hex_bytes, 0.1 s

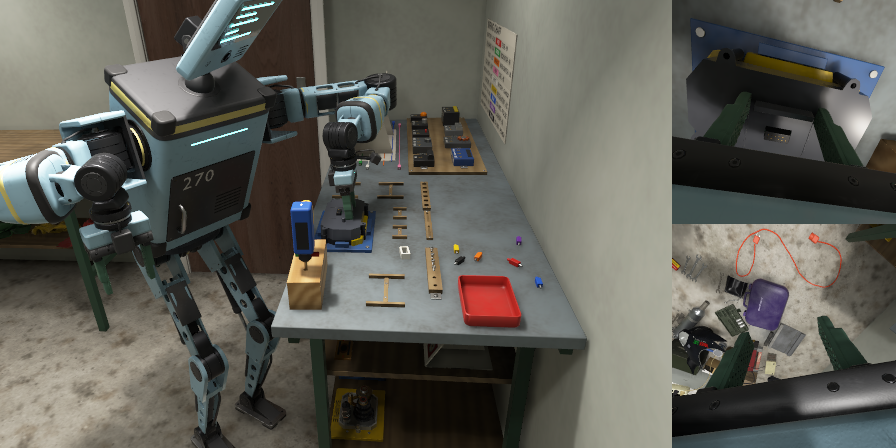R -417 506 816, 1 100 0, 79 0 61, 70. L 14 580 1255, 9 100 -1, -12 0 -99, 69. Base. Camera 650, -2 44 90, 100 4 0

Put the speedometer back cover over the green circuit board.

8008008008008008005D18008007F87FF809800537800800800
